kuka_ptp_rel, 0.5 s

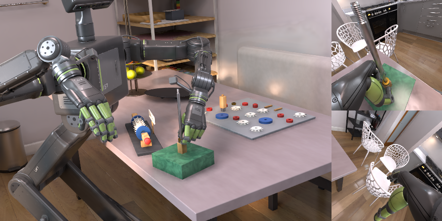R joints 95 111 -66 130 -96 84 -141, 299 -463 267, 0 0 -100, 94 -35 -1, 96, tips 15 -12 123, 21 106 124, 4 106 125, -13 107 122, -28 104 102. L joints 87 22 -102 97 107 -40 9, 379 -83 87, -42 -14 -90, -43 90 6, 19, tips 17 -23 107, 17 -71 108, 6 -43 73, -10 -40 62, -22 -39 58. Torso joints 337. Base. Camera 816 -1284 604, -35 89 -30, 93 35 -8

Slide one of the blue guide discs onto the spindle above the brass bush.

L: PTP_REL {A1 0.42, A2 0.07, A3 0.47, A4 0.00, A5 0.40, A6 -0.59, A7 0.05}
L: GRIP(20.5)
L: SET_thumb({thumb_x -0.4, thumb_y 1.7, thumb_z -0.8})
L: SET_index({index_x 0.5, index_y -1.0, index_z 0.0})
L: SET_middle({middle_x 0.0, middle_y 0.1, middle_z 1.0})
L: SET_ring({ring_x 0.1, ring_y -0.3, ring_z 2.2})
L: SET_little({little_x 0.8, little_y 0.3, little_z 1.0})
